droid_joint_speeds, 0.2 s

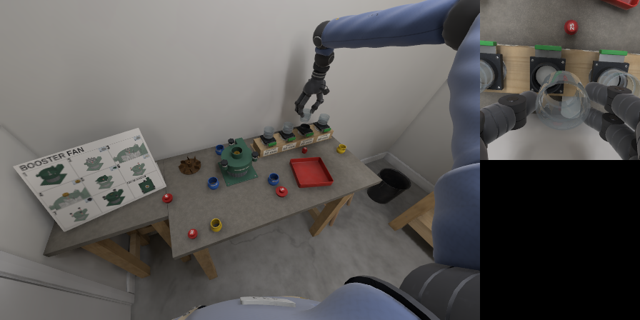R joints 113 39 -132 68 -71 26 16, 922 -509 1013, 0 1 -100, -20 98 1, 47, tips 0 -34 176, 15 36 178, -15 35 178. Torso joints 720. Base. Camera 137 -20 1536, 68 -11 -73, -16 -99 0

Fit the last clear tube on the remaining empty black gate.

[-0.13, -0.01, -0.03, -0.21, 0.07, 0.03, -0.15, 0.79, 0.000, 0.000, 0.000, 0.000, 0.000, 0.000, 0.000, 0.000, 0.000, 0.000, 0.000, 0.000, 0.00]
